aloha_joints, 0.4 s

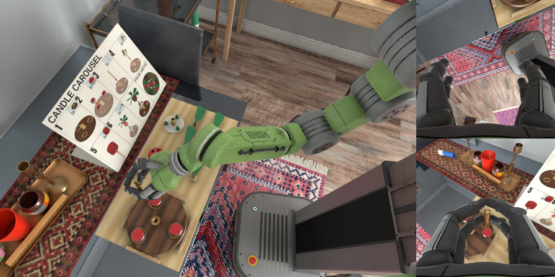R joints -26 -16 48 84 18 -78 116, 592 27 241, 72 27 -64, 36 -93 1, 0, tips 18 -6 146, 18 7 146, -18 12 147, -18 -10 147. L joints 17 -32 78 71 116 153 152, 418 299 201, 3 -1 -100, -60 -80 -1, 126, tips 18 74 147, 18 -74 147, -18 -74 147, -18 74 147. Torso joints 755. Base. Camera 405 187 894, 3 -44 -90, -99 -13 4
[0.301, -0.562, 1.357, 1.231, 2.032, 2.674, 2.649, 1.00, 0.018, 0.074, 0.147, 0.018, -0.074, 0.147, -0.018, -0.074, 0.147, -0.018, 0.074, 0.147, -0.446, -0.274, 0.837, 1.462, 0.306, -1.357, 2.030, 0.00, 0.018, -0.006, 0.146, 0.018, 0.007, 0.146, -0.018, 0.012, 0.147, -0.018, -0.010, 0.147, 0.755, 0.000, 0.000, 0.000]

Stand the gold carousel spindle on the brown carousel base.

[0.301, -0.574, 1.386, 1.212, 2.039, 2.667, 2.655, 1.00, 0.018, 0.074, 0.147, 0.018, -0.074, 0.147, -0.018, -0.074, 0.147, -0.018, 0.074, 0.147, -0.606, -0.263, 0.811, 1.469, 0.184, -1.372, 2.190, 0.00, 0.018, -0.003, 0.146, 0.018, 0.004, 0.145, -0.018, 0.006, 0.145, -0.018, -0.002, 0.144, 0.752, 0.000, 0.000, 0.000]
